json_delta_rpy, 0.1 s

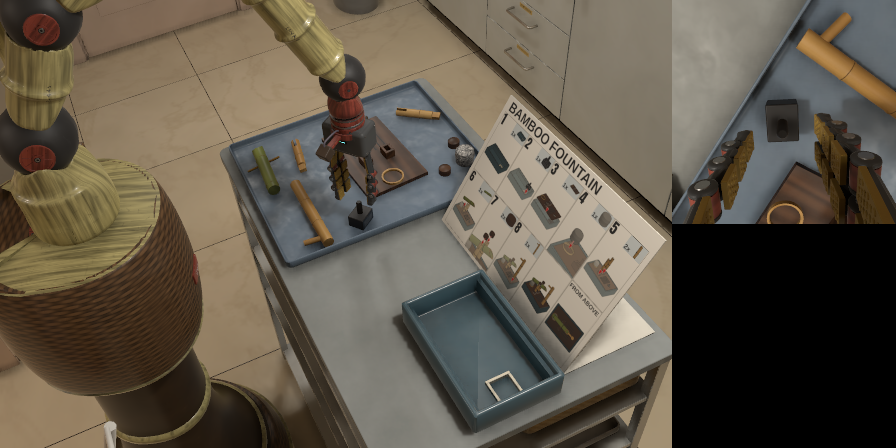R 545 96 95, 0 0 -100, -80 60 1, 54. Base. Camera 514 -993 1135, -1 70 -72, 99 -10 -12

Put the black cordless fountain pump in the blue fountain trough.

{}
